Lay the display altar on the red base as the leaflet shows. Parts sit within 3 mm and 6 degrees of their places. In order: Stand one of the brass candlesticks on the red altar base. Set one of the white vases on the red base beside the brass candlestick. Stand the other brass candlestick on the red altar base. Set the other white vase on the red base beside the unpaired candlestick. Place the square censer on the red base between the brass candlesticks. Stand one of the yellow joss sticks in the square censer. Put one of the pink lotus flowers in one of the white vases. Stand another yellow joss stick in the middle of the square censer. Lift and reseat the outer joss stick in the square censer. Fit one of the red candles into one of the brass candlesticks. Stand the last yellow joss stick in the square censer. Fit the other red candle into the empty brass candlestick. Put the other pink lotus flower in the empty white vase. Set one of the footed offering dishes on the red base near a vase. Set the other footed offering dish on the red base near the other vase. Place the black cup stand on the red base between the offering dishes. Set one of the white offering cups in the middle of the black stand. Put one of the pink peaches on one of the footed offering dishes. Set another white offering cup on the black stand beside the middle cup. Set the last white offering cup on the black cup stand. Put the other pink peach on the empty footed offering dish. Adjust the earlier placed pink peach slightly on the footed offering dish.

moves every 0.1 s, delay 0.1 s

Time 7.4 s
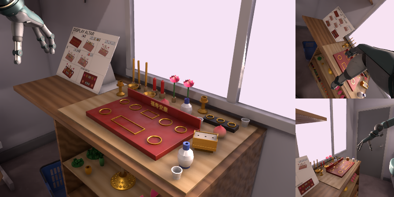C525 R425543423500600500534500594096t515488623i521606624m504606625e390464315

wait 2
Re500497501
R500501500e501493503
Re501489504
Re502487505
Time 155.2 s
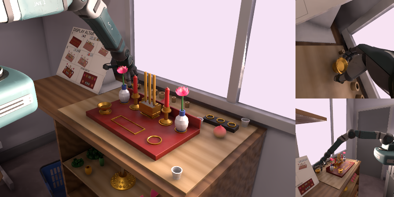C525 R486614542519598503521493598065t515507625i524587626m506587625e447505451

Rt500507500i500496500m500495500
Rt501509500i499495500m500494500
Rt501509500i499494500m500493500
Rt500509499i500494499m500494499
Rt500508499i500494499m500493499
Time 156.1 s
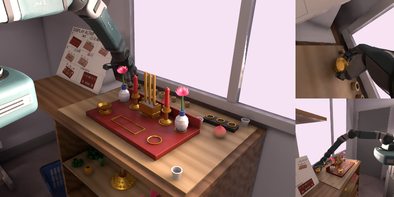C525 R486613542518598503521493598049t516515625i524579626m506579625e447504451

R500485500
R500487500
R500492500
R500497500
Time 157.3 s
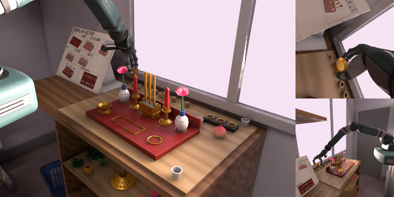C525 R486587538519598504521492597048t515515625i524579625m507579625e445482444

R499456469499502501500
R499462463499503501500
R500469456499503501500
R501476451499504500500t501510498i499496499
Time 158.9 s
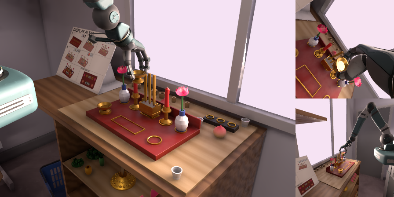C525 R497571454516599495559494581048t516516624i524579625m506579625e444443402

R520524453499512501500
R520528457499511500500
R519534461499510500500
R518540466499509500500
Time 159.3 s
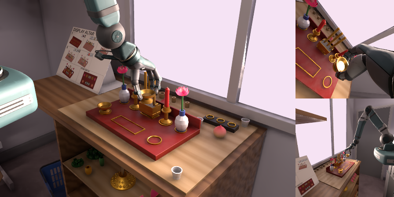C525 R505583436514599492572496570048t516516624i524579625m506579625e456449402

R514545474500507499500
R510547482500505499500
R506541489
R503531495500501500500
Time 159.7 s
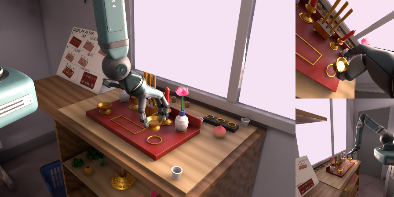C525 R509602428514599491577495564048t516516624i524579625m506579625e472464405

R501519498
R500510499500500500500
R500505499
R500503500
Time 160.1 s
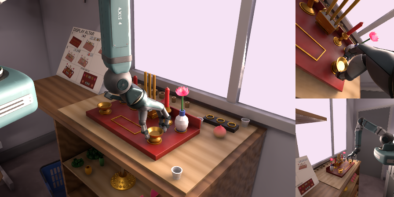C525 R510608427514599490577496563048t516516624i524579625m506579625e475469407

R500501500
hold
hold
Rt500505500i500498500m500497500
Rt500501500i500499500m500499500
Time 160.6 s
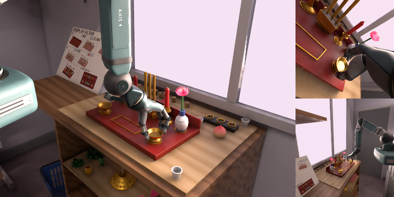C525 R510609427514599490577496563048t516515624i524579625m506579625e475470407

Rt500498500i500502500m500502500
Rt500496500i500504500m500504500
Rt500491500i500510500m500509500
Ri500508500
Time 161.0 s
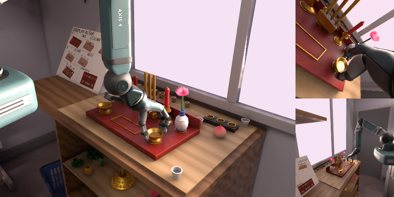C525 R510609427514599490577496563058t516510624i524584625m507584625e475470407

Rt499495500i500504500
hold
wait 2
R501494500
R502484499
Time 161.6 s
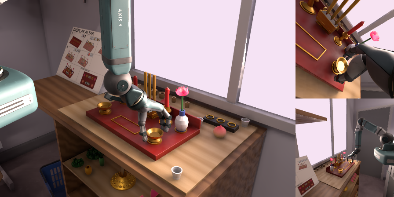C525 R510608427514599490577496563068t515505624i524588625m507588625e475469407

R501483499
hold
hold
R501500500
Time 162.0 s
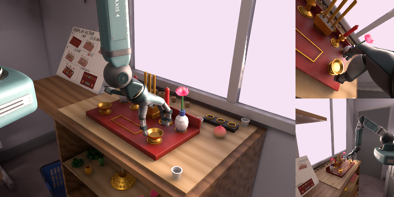C525 R510603427514599490577495563068t515505624i524588625m507588625e472465405

hold
Ri500501500m500499500
Rt500496501i498506501m499489498
Rt500490500i495511500m498467481
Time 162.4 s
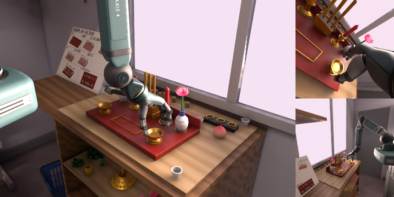C525 R510603427514599490577496563068t515505624i524589625m507587625e472465405

Rt500486499i494511500m499461463
Rt500487498i493511498m501471460
R500500500500500500500i496506498m501488473
hold
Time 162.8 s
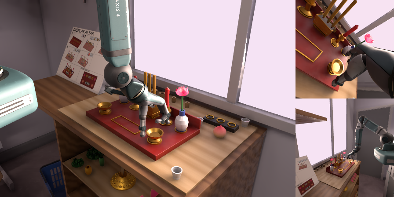C525 R510603427514599490577496563070t515489623i516604624m506545585e472465405

Rm500499494
Rm500500495
Rt500506501i500495501
R507497498500501500500t500517502i500482502
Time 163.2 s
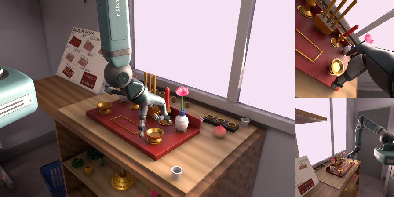C525 R510603427514599490577496563071t515488623i515605624m506543575e472465405

R518493496500503500500t500516501
R532492494500504500500t500513500i500487500
R543492493499505500500t500505500i500496500
R550492496499504500500t500502500i499500500
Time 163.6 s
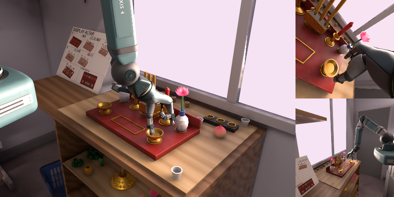C525 R520601425513599489580496560044t515506624i515586625m506543574e474464401

R552493500499503500500t500507500i500496500
R551494506499501500500t500502500i500498500
R550494512498500500500t500502500i500498500
R548495519498498500500
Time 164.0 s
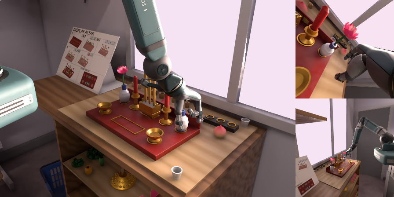C525 R543598427512598487582498557038t515510624i515584625m506543574e478469399

R544496526498496499500
R539498533499495499500
R535501538499494499500
R530506542499494499500
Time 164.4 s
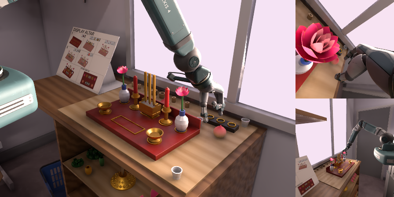C525 R562597439513598485579500562038t515510624i515584625m506543574e483479404

R524511545499494499500
R519519542500494499500
R514527537500495499500
R507528525500497499500
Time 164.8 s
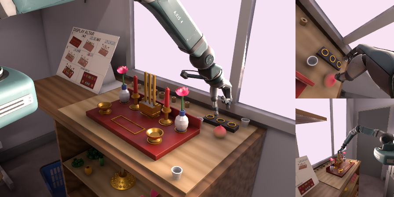C525 R572603457514598484573500568038t515510624i515584625m506543574e486497412

R502523512
R500513505
R499505502
R499501501500500500500
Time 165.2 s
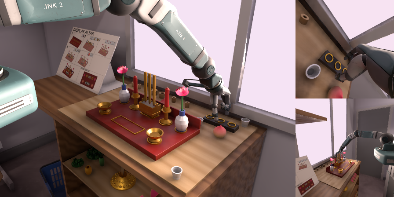C525 R574611462515598485572500570038t515510624i515584625m506543574e487504414

hold
R500500500
hold
R501506500
R502512500t500502500i500497500
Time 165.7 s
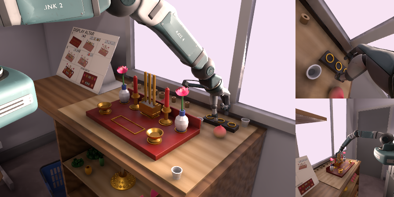C525 R574612462515598485572500570038t515510624i515584625m506543574e487506414

R502514500t500504500i500495500
R500513500
R499509500t500501500i500498500
R500503500t501505500i501494500m500500499
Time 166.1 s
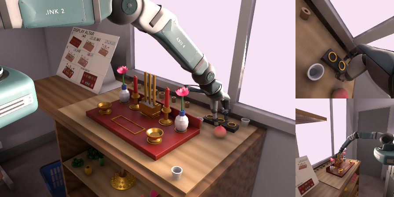C525 R574617462515598484572500570033t515513624i515579625m506543574e487511414

Rt501500500i500499500m501500500
Rt500505499i500495499m500500499
Rt500504500i500495500m500500501
hold
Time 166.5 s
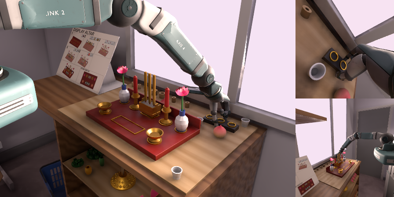C525 R574618462515598485572500570027t515517624i515575625m506543573e487511414

Rt500504500i500499500
Rt500503500i500498500
Rt500506499i500493499m500500498
Rt500509498i501489498m500500497
R500495500m500500497
R500488500t500511498i501489498m500500497
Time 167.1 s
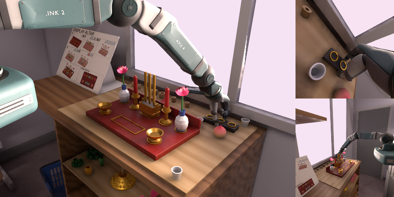C525 R574618462515598485572500570023t515519624i515572625m506543572e487510414

R500484500m500500497
R499486500m500500497
R500491500m500500497
hold
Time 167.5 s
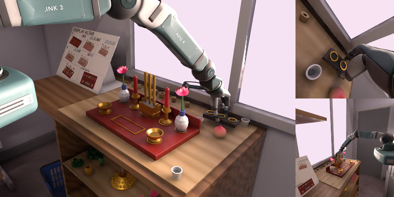C525 R574611462515598485572500570023t515520624i515572625m506543568e487505414

Rm500500497
hold
R500499500
R499490500m500501498
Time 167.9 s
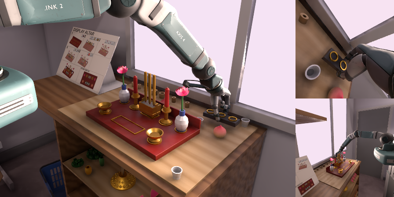C525 R574611462515598485572500570023t515520624i515572625m506543565e487505414

R498479500
R494465500
R489454499500499500500
R482450498
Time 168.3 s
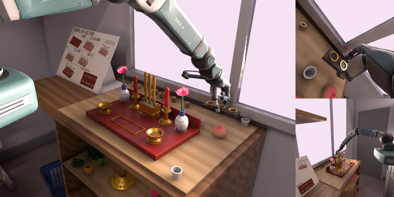C525 R572597462515598485571500570023t515519624i515572625m506544563e484491413

R475453497500498500500
R467458496499497500500
R461462496499497501500
R456468495500497501500
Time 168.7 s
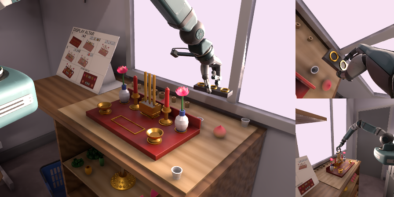C525 R558578460517598485568499573023t515520624i515572625m506544563e474470410

R453473495500497501500
R450478495500496501500
R448483495500496501500
R447487495499495501500
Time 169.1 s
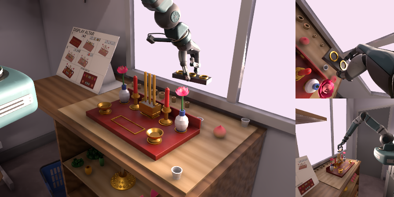C525 R536568458517598487564499577023t515520624i515572625m506544563e460454406

R446490495499494501500
R445496495500494501500
R445502495500494501500
R446511495500494501500
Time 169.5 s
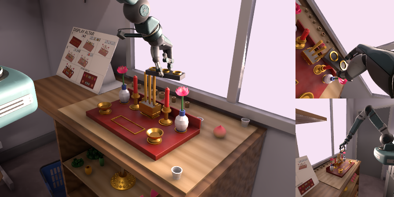C525 R513566455519598488557499582023t515520624i515572625m506544563e448444402

R449519496500493501500
R455529497500494501500
R462538497500494501500
R470545498500495501500
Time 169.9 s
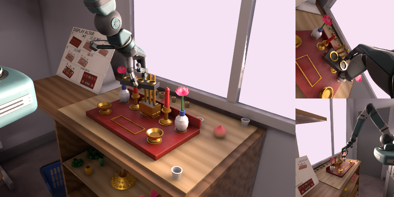C525 R493578453519598489549500587023t515520624i515572625m506544563e447446407

R478549499500496501500
R485551500
R490551500500498500500
R494544500
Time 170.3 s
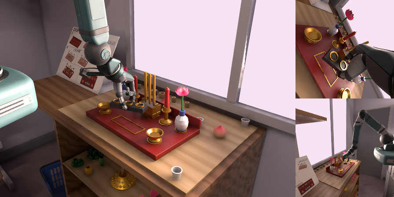C525 R486600452519598490546500589023t515520624i515572625m506544563e457461421

R497534500
R498522500
R499511500
R500504500502504503500
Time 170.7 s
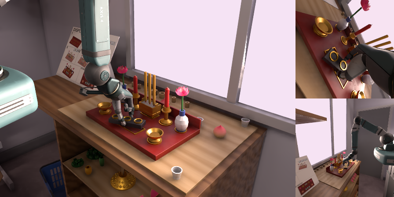C525 R485611452519598490545500589023t515520624i515572625m506544563e462471426

R501501500504509506500
R502501500505513508500
R503501499506515508500
R502500498506515508500t503511499m500501499
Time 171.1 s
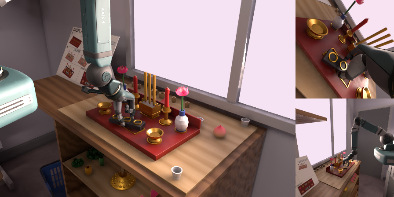C525 R486612453508600495560499580023t513520624i515572625m506544563e463471425

R502501498506515508500
R502501498506514507500
R501500498506512506500
R501498499504507503500
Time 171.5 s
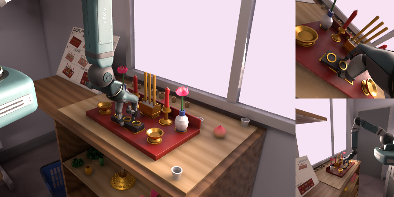C525 R486611452497600504576500566024t515520624i515572625m506545562e464471424

R501494499
R500494499
R500497500500500500500
hold
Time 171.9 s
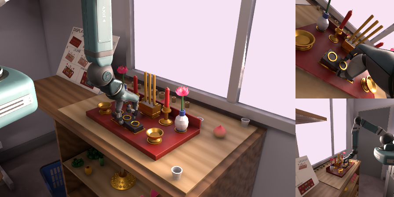C525 R486610452496600505577499564024t516520625i515572625m506545562e463470424

hold
hold
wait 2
R500498499499500501500
R501496498498500501500
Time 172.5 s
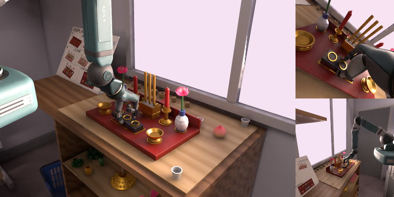C525 R486610452496600505577500564024t516520625i515572625m506545562e463469423

hold
R500501499
R500504500
R500505500
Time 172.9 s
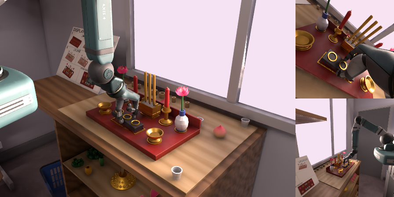C525 R486609452495600504577501564024t516520625i515572625m506545562e463469423

R500506500
R500506500
R499505501500499500500
R499504501
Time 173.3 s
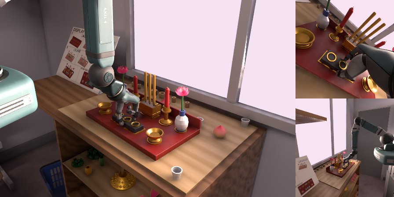C525 R486612452495600503577501564024t516520625i515572625m506545562e464471424

hold
Rt500511498
hold
hold
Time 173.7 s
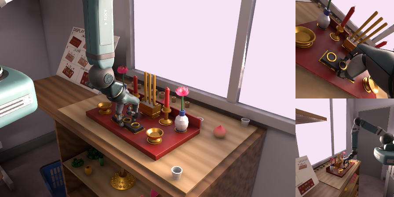C525 R486612452496600503576501565024t516519625i515572625m506545562e464472424

Rt499509498i501491498
Rt500504499i501496499
Rt500499500i500501500
Rt500497500i500503500
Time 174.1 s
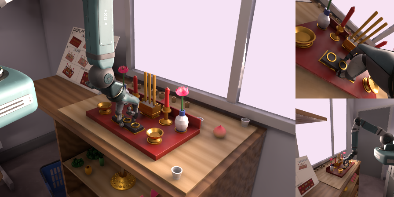C525 R486612452496600503576501565025t515519624i515572625m506545562e464472424

Rt500496500i500505500
Rt500494500i500508500m500499504
Rt500497500i500507500m500498507
Ri500503500m500498507
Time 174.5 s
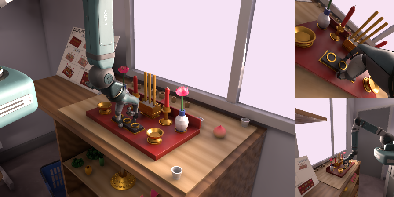C525 R486613452495600503576501565033t515514624i515579625m506544565e464472424

Rm500500506
R503494496500502500500i500499500m500500505
R509486492501504500500t500504500i500496500m500500504
R519482483501508500500m500500502
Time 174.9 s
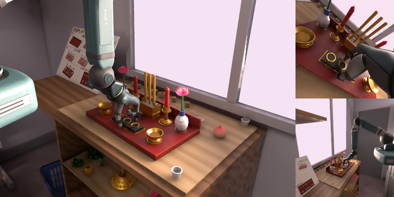C525 R487611451495600504577501563033t515513624i515580625m506543573e464469422

R530483474502512500500t500502500i500498500
R538487469503516500500t500503500i501497500
R542490469503517501500t500501500i500499500
R544493471504517500500
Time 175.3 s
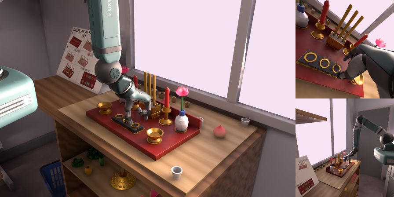C525 R500604440496600508588500547027t515517624i515576625m506543574e469465411

R545495472504517499500t500499500i500501500
R547496474505516499500
R549497478506516499500
R550499482506515499500
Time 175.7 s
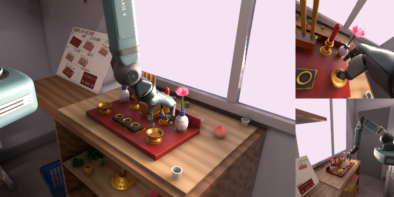C525 R520602430499599516597497523028t515517624i515577625m506543574e475466401

R551499487507514499500
R552500493507513499500
R551501497508512498500
R551501503508510498500
